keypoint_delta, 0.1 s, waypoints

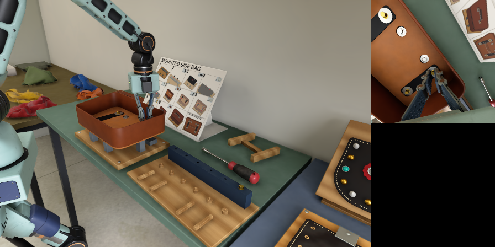R -139 375 831, 0 100 0, 93 0 37, 9. Base. Camera 477, 1 41 91, 100 -2 0

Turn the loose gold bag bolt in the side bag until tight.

R500502500508500517492500483 B500500500
